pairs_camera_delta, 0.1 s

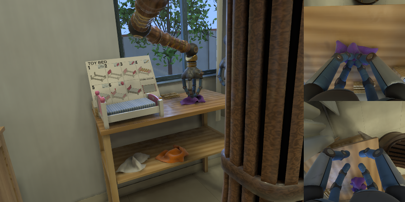R 518 -115 1370, 8 96 26, -63 25 -74, 46, tips 0 -33 179, 33 0 179, 0 33 179, -33 0 179. L 263 -42 1327, 8 96 26, -42 27 -87, 7, tips 0 14 180, 14 0 180, 1 -13 180, -12 0 180. Base. Camera 1144, -8 -96 -26

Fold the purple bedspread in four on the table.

R: position x=+0 y=+0 z=+0 grip=+1 thumb thumb_x=+0 thumb_y=+0 thumb_z=+0 index index_x=+0 index_y=+0 index_z=+0 middle middle_x=+0 middle_y=+0 middle_z=+0 ring ring_x=-1 ring_y=+0 ring_z=+0 | L: position x=-2 y=+0 z=+0 grip=-7 thumb thumb_x=+0 thumb_y=-22 thumb_z=-14 index index_x=-32 index_y=+0 index_z=-22 middle middle_x=+0 middle_y=+32 middle_z=-23 ring ring_x=+33 ring_y=+0 ring_z=-23 | base forward=+0 left=+0 turn_left=+0.0
